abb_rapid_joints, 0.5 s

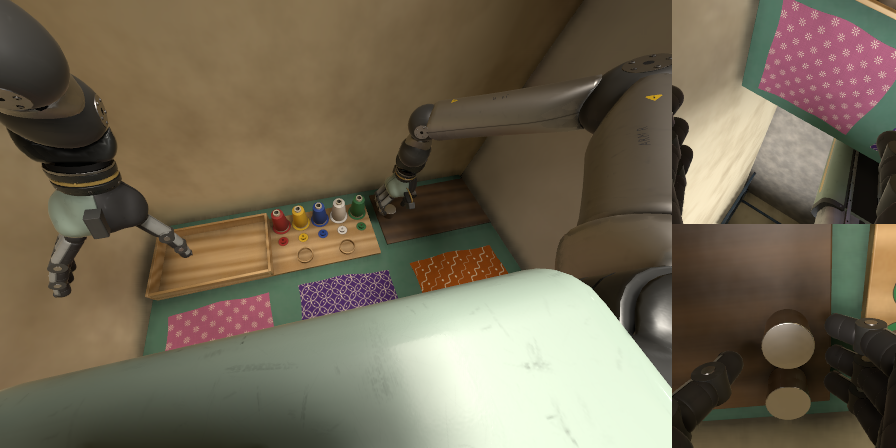R joints 97 47 -123 101 -61 -1 52, 505 -294 870, 1 1 -100, 0 100 1, 57, tips 0 -38 145, 23 36 147, 0 36 146, -23 36 147. L joints 152 33 -138 135 -76 46 -87, 314 288 1148, -31 29 -91, 25 -89 -37, 126, tips 0 76 145, 23 -74 147, 0 -74 147, -23 -74 147. Torso joints 784. Base. Head -12 60. Camera 118 -14 1496, 49 -10 -87, -21 -98 0
T_ROB_R: MoveAbsJ [97.1,47.2,-123.2,100.9,-61.0,-0.6,52.4], vmax, fine, tool0;
T_ROB_R: g_MoveTo 56.9;
T_ROB_R: Set_thumb [0.0,-38.1,145.0];
T_ROB_R: Set_index [23.0,35.8,146.7];
T_ROB_R: Set_middle [0.0,36.4,146.4];
T_ROB_R: Set_ring [-23.0,36.0,146.9];
T_ROB_L: MoveAbsJ [151.7,33.0,-137.8,134.7,-76.0,46.3,-87.0], vmax, fine, tool0;
T_ROB_L: g_MoveTo 126.1;
T_ROB_L: Set_thumb [0.0,75.7,144.9];
T_ROB_L: Set_index [23.0,-74.0,146.6];
T_ROB_L: Set_middle [0.0,-74.0,146.6];
T_ROB_L: Set_ring [-23.0,-74.0,146.6];
Set_torso [783.5];
Set_base [0.0,0.0,0.0];
Set_head [-12.0,59.9];

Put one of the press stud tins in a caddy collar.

T_ROB_R: MoveAbsJ [94.8,46.3,-123.4,98.9,-59.2,-1.3,50.9], vmax, fine, tool0;
T_ROB_R: g_MoveTo 56.6;
T_ROB_R: Set_thumb [0.0,-37.3,144.2];
T_ROB_R: Set_index [23.0,35.5,146.2];
T_ROB_R: Set_middle [0.0,36.0,146.9];
T_ROB_R: Set_ring [-23.0,35.9,147.0];
